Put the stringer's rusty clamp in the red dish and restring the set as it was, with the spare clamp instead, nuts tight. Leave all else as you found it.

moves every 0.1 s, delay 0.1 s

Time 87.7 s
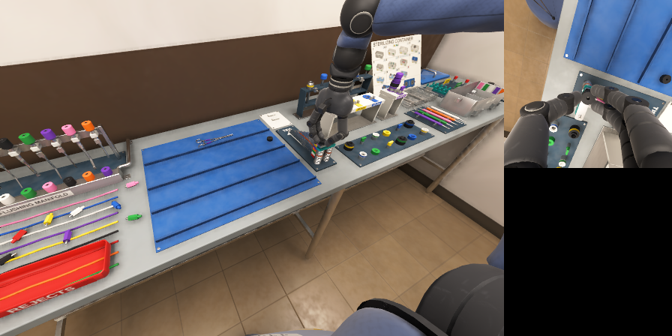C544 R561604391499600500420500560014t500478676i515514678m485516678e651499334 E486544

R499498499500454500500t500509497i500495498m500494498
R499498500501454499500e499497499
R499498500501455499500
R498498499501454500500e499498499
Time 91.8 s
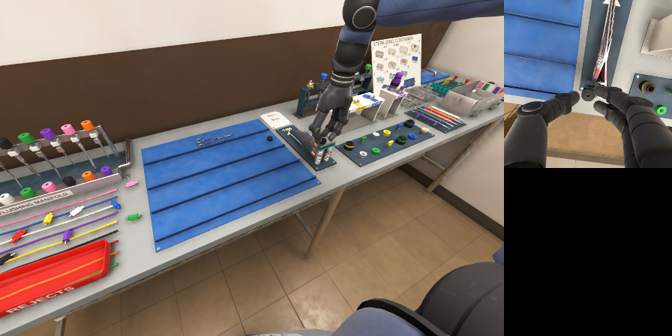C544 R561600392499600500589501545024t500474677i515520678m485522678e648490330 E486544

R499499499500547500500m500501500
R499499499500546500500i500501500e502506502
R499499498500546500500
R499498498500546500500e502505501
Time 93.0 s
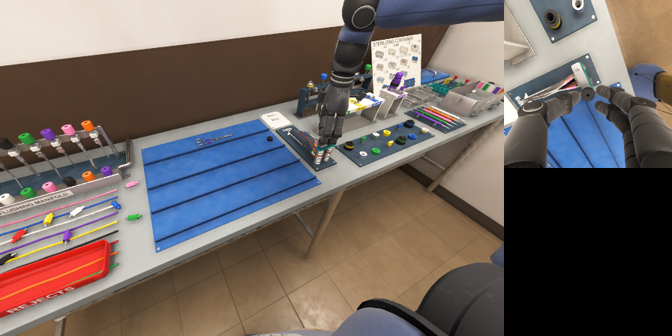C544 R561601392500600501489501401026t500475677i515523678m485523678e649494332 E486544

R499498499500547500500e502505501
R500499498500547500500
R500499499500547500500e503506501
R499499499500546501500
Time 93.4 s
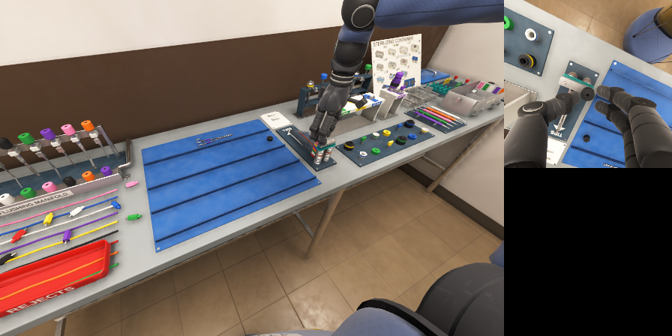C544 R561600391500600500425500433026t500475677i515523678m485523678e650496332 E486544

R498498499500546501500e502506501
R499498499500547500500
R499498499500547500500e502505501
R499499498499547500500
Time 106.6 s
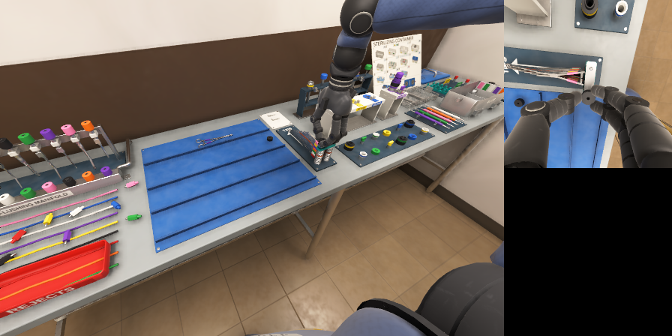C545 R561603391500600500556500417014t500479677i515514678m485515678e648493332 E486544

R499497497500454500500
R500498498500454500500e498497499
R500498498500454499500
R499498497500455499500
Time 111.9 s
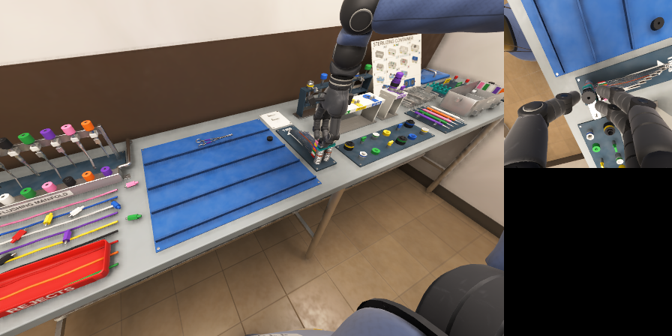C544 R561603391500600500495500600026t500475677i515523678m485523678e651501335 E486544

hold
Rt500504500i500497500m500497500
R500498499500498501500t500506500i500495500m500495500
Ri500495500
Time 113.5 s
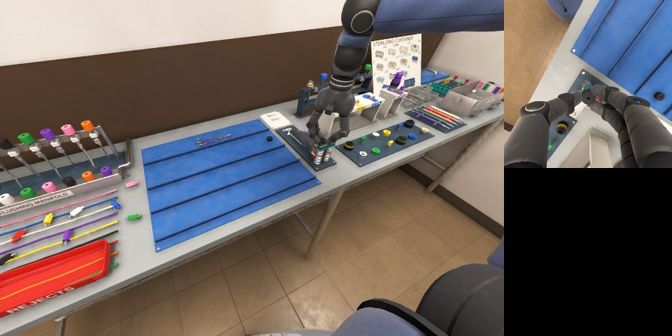C544 R561603391499600500412499547014t500479676i515515678m485515677e651500333 E486544

R499498499501454500500
R499497498501454500500e501498498
R499498498500453500500
R498498498500453499500e499498500
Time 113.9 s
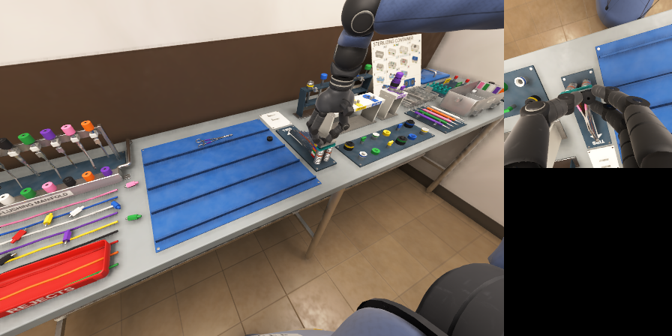C544 R561603391499600500402499478014t500479676i515515678m485515678e650498333 E486544

R499498498500454499500
R499498498500454500500e500498498
R499498498500454500500
R499497498501454500500e501498498
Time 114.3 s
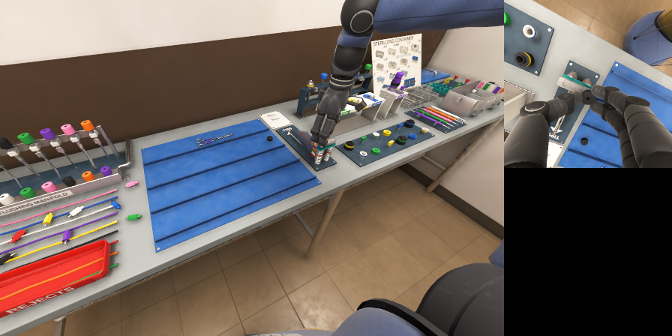C544 R561603391499600500441499419014t500479676i515515678m485515677e649496332 E486544

R499498498501453500500
R499498498501454500500e500497498
R500498498500454499500
R499498498500454499500
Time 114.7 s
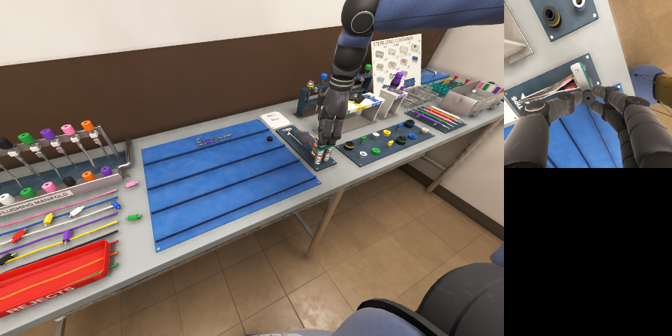C544 R561603391499600500508500400013t500479676i515515678m485514677e649494332 E486544

R499499499500454500500e500499499
R500499499500454500500
R500498498501453500500e500497498
R499498498501453500500
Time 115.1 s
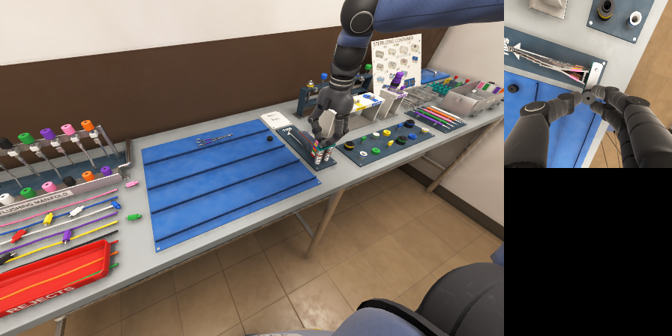C544 R561603391500600500572500430013t500479676i515515678m485514677e648492332 E486544

R499498498500454500500e499497499
R500499499500454500500
R499498499500454500500e500497498
R499498499501454500500
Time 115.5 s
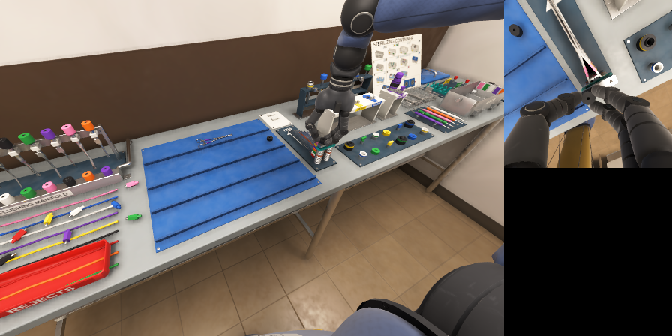C544 R561603391499600500600501495013t500479676i515515678m485514677e648490331 E486544

R500498499501454500500e498497499
R500499498500454499500
R499498499500454499500
R499498499500455500500e499497498
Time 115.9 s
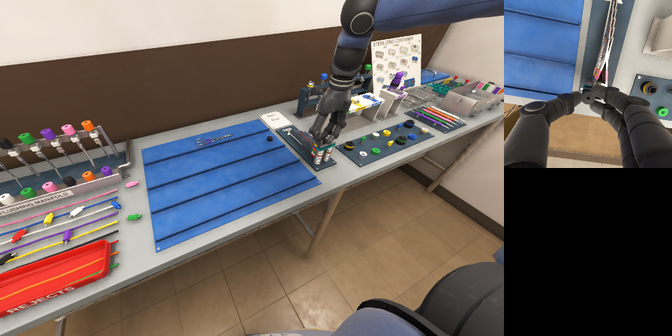C544 R561603391500600500579500562013t500479676i515515678m485514677e646488330 E486544

R499498499500470500500
R499498498501489500500
Rt500508498i500494498m500496499
R500499499500500500500t500506498i500495498m500497499
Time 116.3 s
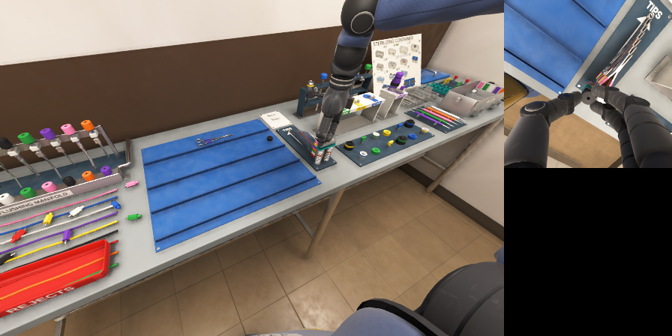C544 R561603391500600500552500586013t500479676i515515678m485514677e646486330 E486544

hold
hold
R499496499
R499494499
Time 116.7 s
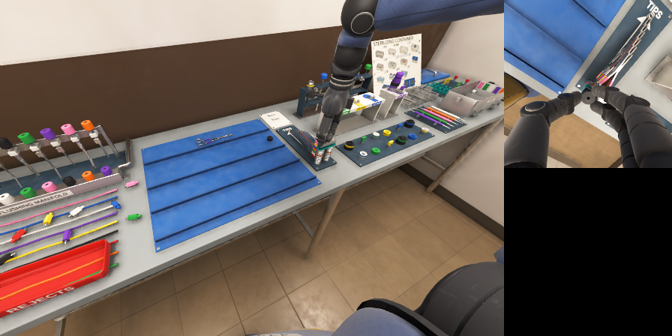C544 R561602391500600500552500586014t500479676i515515678m485515678e646486329 E486544

R499494499
R499495498
R499496498
hold
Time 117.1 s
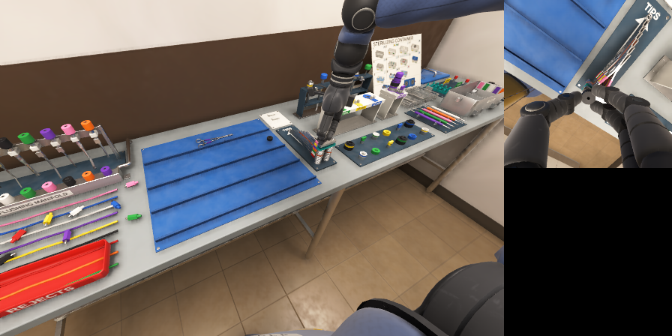C544 R561601391500600500552500585014t500479676i515515678m485515678e646485329 E486544

hold
R499492499
R498486500500502500500
R491484502500510500500
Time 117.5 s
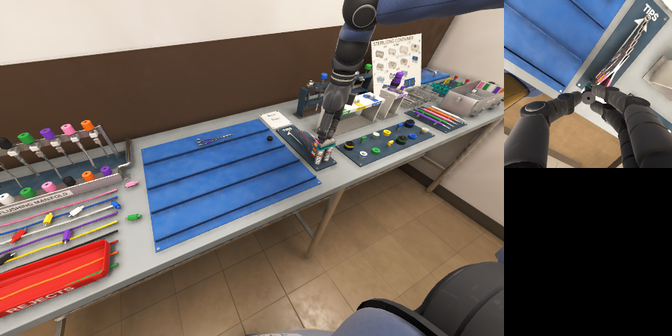C544 R561598392500600500553500585014t500479676i515515678m485515678e646484328 E486544

R484486505500521500500e488492507
R477491510500532500500e482493514
R472497512500539500500t500508498i500494498m500495498e479497520
R470502512500541500500t500509497i500493498m500494498e478501522
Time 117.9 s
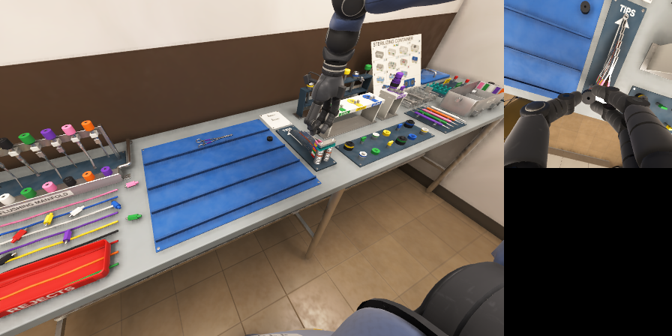C544 R551595396500600500585500553014t500479676i515515678m485515678e637481334 E486544

R470503513500542500500e479504522
R470506512500542500500i500492497e479506522
R470509512501542501500e478508523
R469512513501543501500e478511524
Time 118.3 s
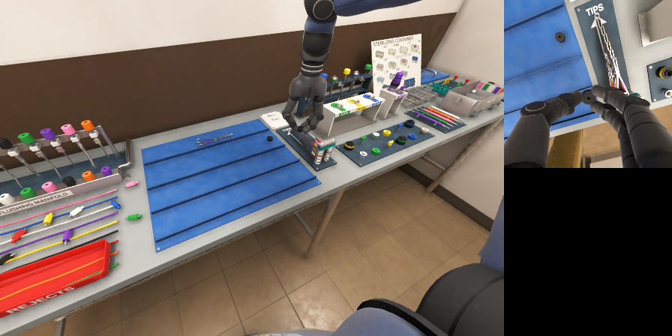C544 R540598401500600499600500499013t500479676i515515678m485515678e629481342 E486544

R470514513500543501500e477513524
R470515512500542500500e477514524
R470514512501542500500e477515523
R470514513501542500500e478516522
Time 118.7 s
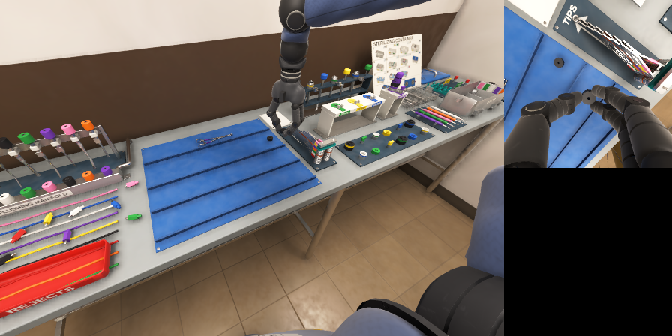C545 R527604407500600499579499438013t500479676i515515678m485515678e617485352 E486544

R470514512501542501500e478517522
R470514512501542501500e477517521
R470515512500542501500e476518520
R470515512500542501500
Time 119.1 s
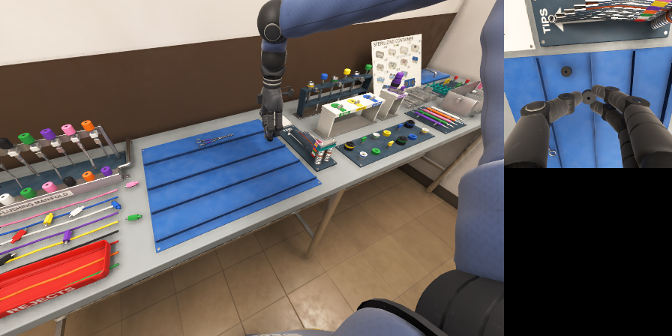C545 R512613414500600499517499401013t500479676i515515678m485515678e603493364 E486544

R472514512501542500500
R477514509501537500500
R483515506501529500500e486517512
R489517503500516500500e490514509
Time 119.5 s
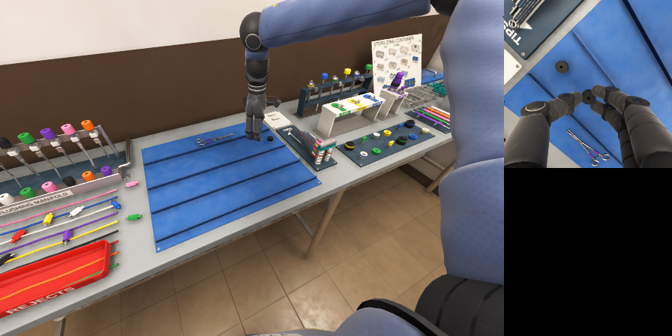C545 R503619418500600500466500406013t500479676i515515678m485515678e596500369 E486544

R493517502e494512507
R497513501t500507497i500493497m500495498
R499507499t500505498i500494498m500496498
R499503498
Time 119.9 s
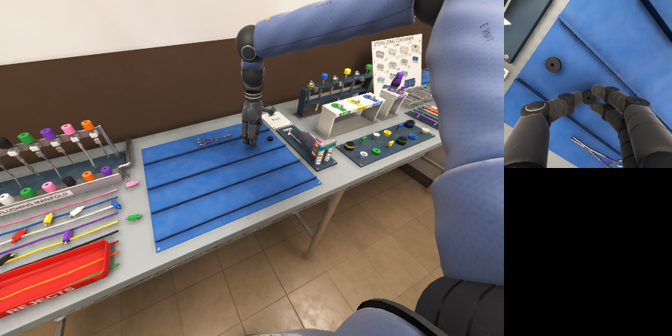C545 R500626419500600499458500409014t500479676i515515678m485515678e592504372 E486544

R499500498501500501500t500506498i500495498m500496499
hold
R500498499
hold
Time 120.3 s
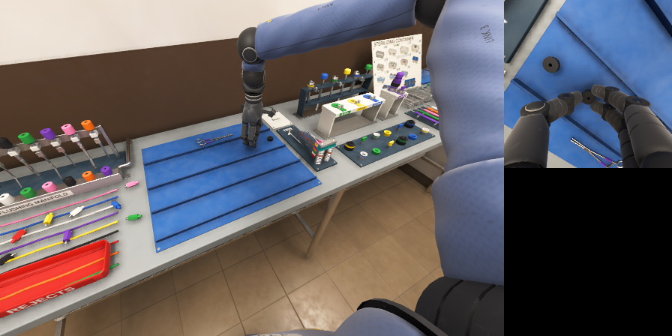C545 R500627419499600500458500409014t500479676i515515678m485515678e593505372 E486544

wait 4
R500499499
R500501499
R499503499
R499503499
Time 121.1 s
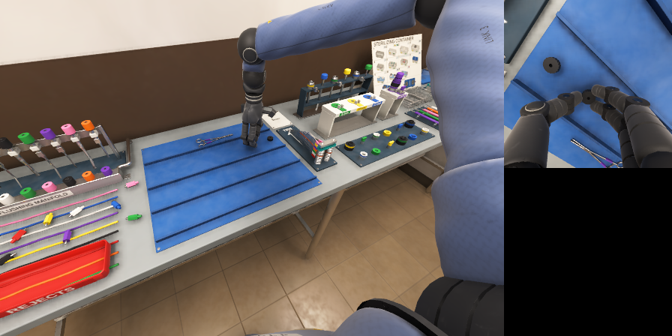C545 R500627419499600500458500409014t500479676i515515678m485515678e593505373 E486544

R499501499
hold
Rt500507498i500494498
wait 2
Rm500495498
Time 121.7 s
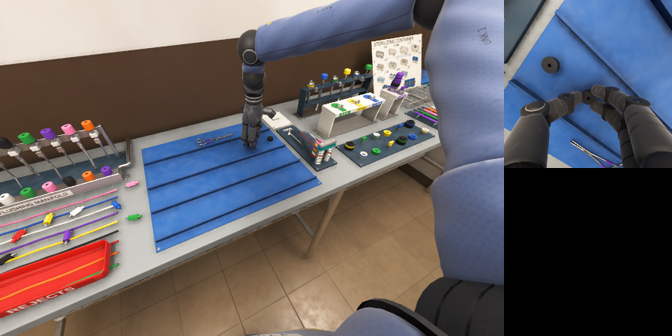C545 R500628420499600500458500409014t500479676i515515678m485515678e593506373 E486544

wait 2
R499498499t500504499i500497499m500498499
Rt500501500i500499500m500500501
Rt500499500i500502500m500502500
Rt500497500i500503500m500503500
Rt500496500i500504500m500504500
Rt500492500i500510500m500511500
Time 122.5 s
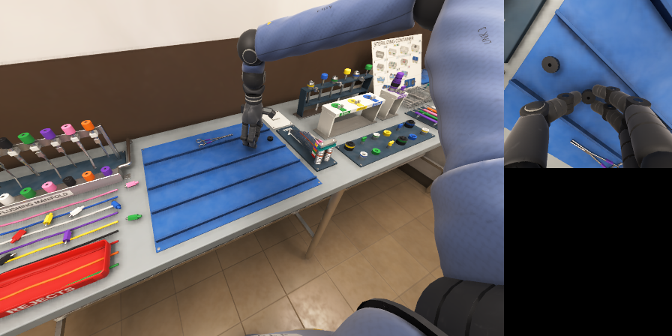C545 R500628420499600500458500409019t500476677i515518678m485517678e593506373 E486544

Rt500485500i500517500m500518500
Rt500479500i500523500m500524500
Rt500475500i500527500m500527500
Rt500483500i500520500m500520500
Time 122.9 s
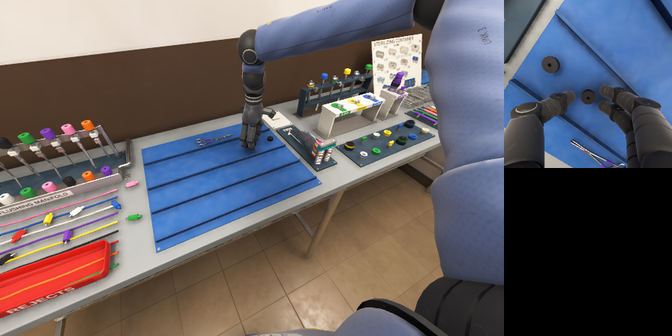C545 R500628419499600500458500409049t500462677i515533678m485534678e593506373 E486544

hold
hold
hold
hold
hold
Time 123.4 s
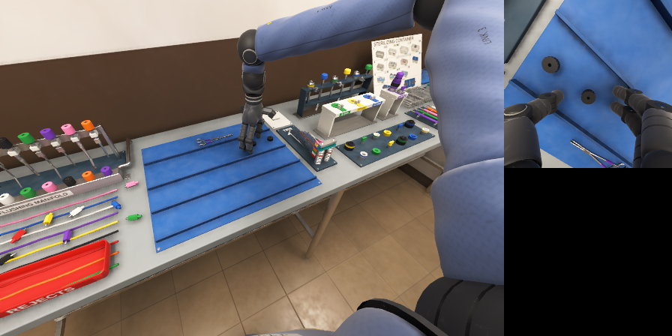C545 R500628420499600500458500409085t500445677i515553678m485553678e593506373 E486544

hold
R500496499
R500490499
R504482497500502499500
R511473494500504499500
R521470490500508500500
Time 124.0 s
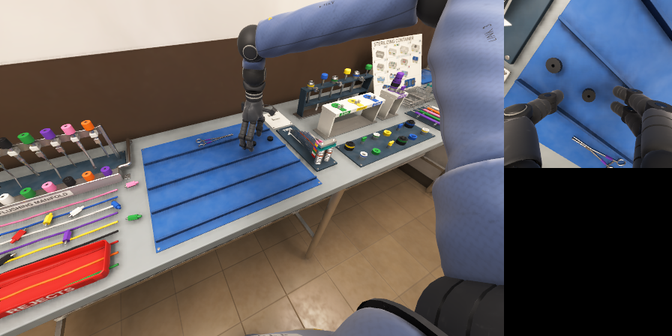C545 R501624419500600500457500410085t500445677i515553678m485553678e594504372 E486544

R533472486500512500500
R540477484499514500500e537494482
R541478484499516500500e535485477
R541479483500516499500e533481474
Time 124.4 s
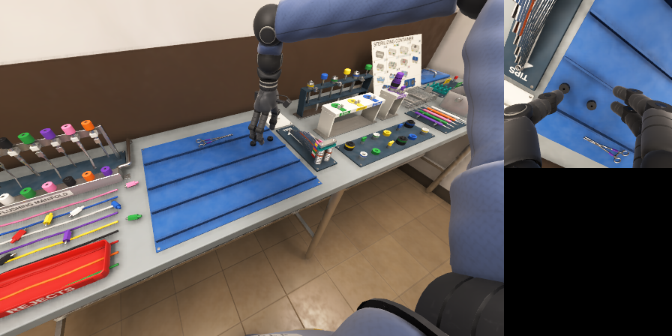C545 R515612414499600501443500418085t500445677i515553678m485553678e608499365 E486544

R541478483500515499500e535489475
R541478483499515499500e537497476
R542479484499516499500e536500476
R542481484499516499500e536503475
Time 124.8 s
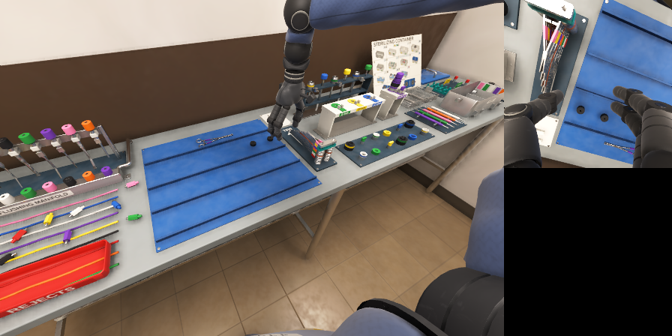C544 R536602407500600501423500436085t500445677i515553678m485553678e629494350 E486544

R543483483499516499500e537506474
R544488482499516499500e534501472
R543495483499516499500e531498470
R536500485499514499500e527505476
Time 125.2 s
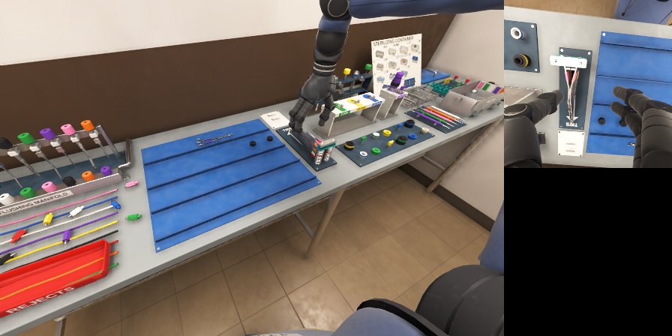C544 R555597400500600500409500458085t500445677i515553678m485553678e645494336 E486544

R526505489499510499500e521512486
R516508494500506499500e513511493
R506507497
R500503498
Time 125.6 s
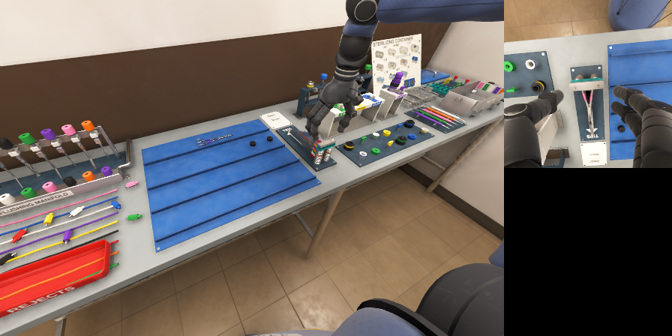C544 R566600396500600500405500470085t500445677i515553678m485553678e651498332 E486544

hold
hold
hold
hold
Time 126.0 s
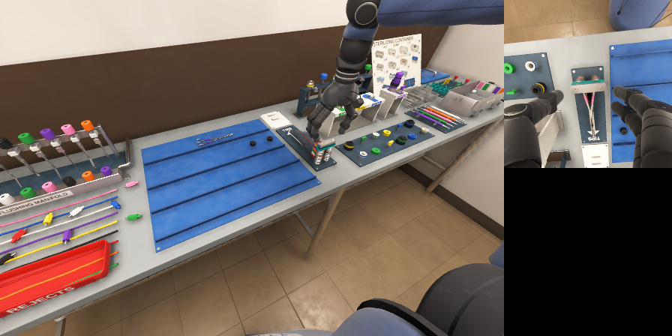C544 R566600396500600500405500470085t500445677i515553678m485553678e651498332 E486544

hold
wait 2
R499504498
R500510498
R500513499
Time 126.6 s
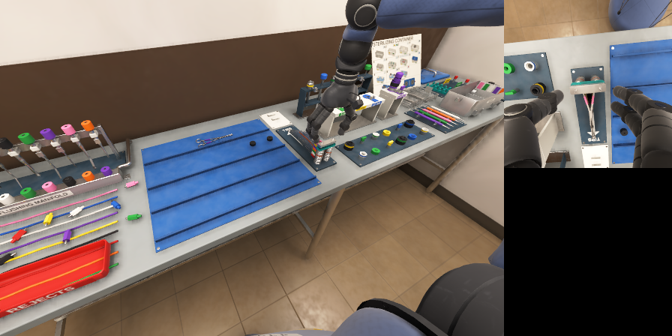C544 R566602396500600500405501470085t500445677i515553678m485553678e651498332 E486544

R500513499
R499510499
R499506498500500501500
R499502498
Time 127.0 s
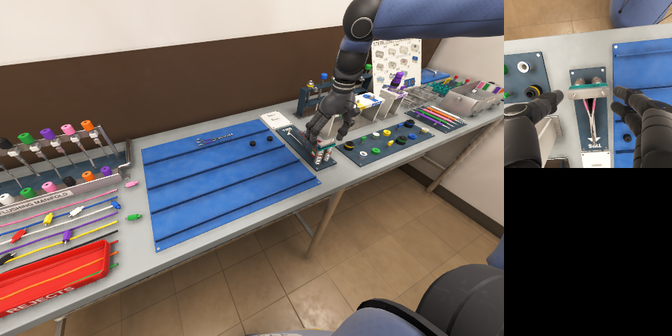C544 R566608396500600500405500470085t500445677i515553678m485553678e652502334 E486544

hold
hold
Rt500504500i500496500m500496500
Rt500511500i500488500m500488500
Rt500511500i500488500m500488500
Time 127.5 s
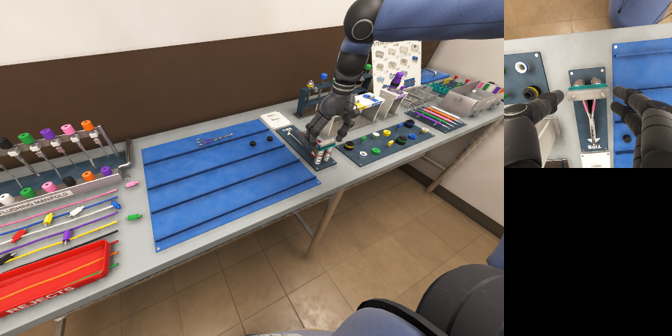C544 R566608396500600500405500470082t500447677i515551678m485551678e652502334 E486544

Rt500501500i500499500m500499500
Rt500503499i500498499m500499499
Rt500507498i500495499m500497499
R499498499t500510498i500492499m500494499
R499495499
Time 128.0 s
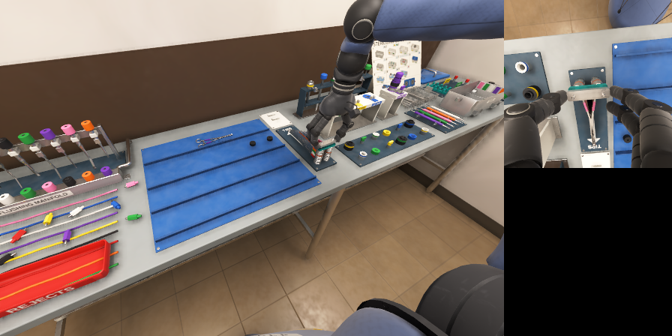C544 R566608396500600500405500470069t500454676i515546678m485544678e652502334 E486544

R499492499t500510499i500489499m500494500
R499491499t500510499
R499490498t500510499i500488499e499495498
R498488498m500498500
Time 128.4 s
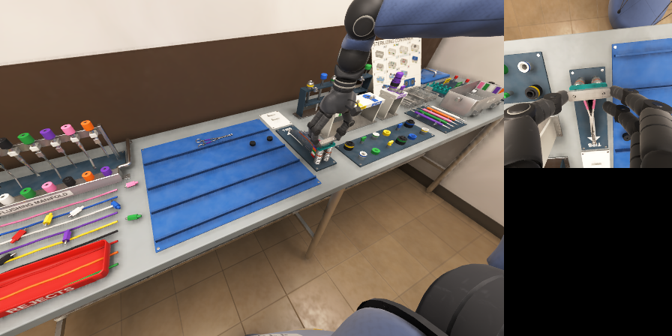C544 R566606396500600500405500470064t500455676i515546678m485537677e652502333 E486544

R498487499
R499489499
R500492499
R500495499
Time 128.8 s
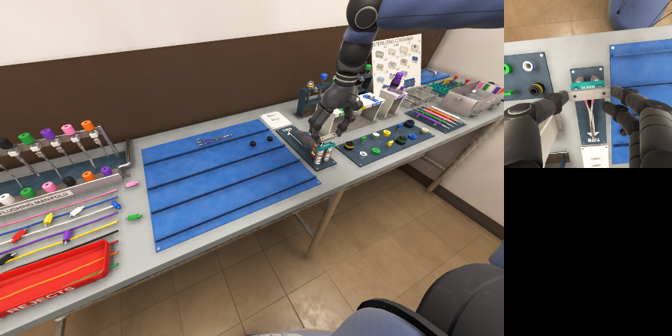C544 R566601396500600500405500470062t500456676i515546678m485535677e652499332 E486544

hold
hold
R499492499
R497486502
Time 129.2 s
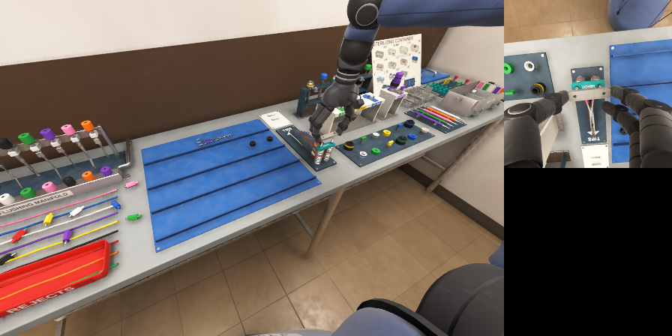C544 R566601396500600500405500470062t500456676i515546678m485535677e652499332 E486544

R490486516
R483490531e474488520
R479499541e466489527
R477505545e465495530
